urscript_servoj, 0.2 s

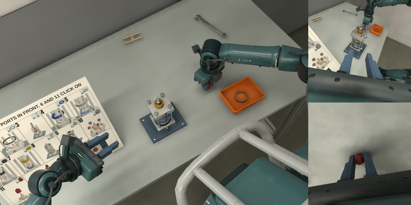R joints 88 40 -100 82 -90 79 26, 533 -231 14, 1 0 -100, 27 -96 0, 21. L joints 89 81 -81 122 -49 44 -43, 418 180 228, 31 -83 -47, -94 -35 -1, 30. Torso joints 335. Base. Camera 43 138 1019, 46 -14 -88, -47 -88 -11
servoj([1.5397, 0.6995, -1.7408, 1.4301, -1.5706, 1.3724, 0.4581]) # right
rq_move(205) # right
servoj([1.5509, 1.4206, -1.4199, 2.1336, -0.8570, 0.7727, -0.7528]) # left
rq_move(185) # left
set_torso([0.335])
set_base([0.000, 0.000, 0.0000])

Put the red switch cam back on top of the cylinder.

servoj([1.5399, 0.6995, -1.7407, 1.4299, -1.5698, 1.3728, 0.4582]) # right
rq_move(255) # right
set_base([0.000, 0.000, 0.0001])
